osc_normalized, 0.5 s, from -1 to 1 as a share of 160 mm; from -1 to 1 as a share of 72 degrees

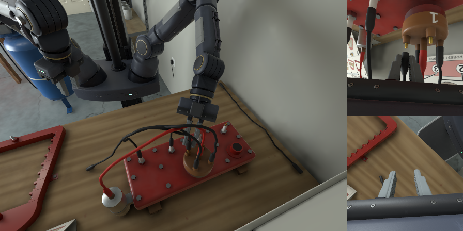R 431 -50 278, -12 -23 -97, -88 48 0, 34. L 625 303 200, 70 -33 -64, 42 91 0, 14. Base. Camera 884 230 628, -65 7 -76, 11 99 -1

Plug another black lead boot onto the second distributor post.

[0.000, 0.000, 0.000, 0.000, 0.000, 0.000, 0.39, -0.001, 0.001, -0.095, 0.007, 0.008, 0.000, 1.00, 0.000, 0.000, 0.000]
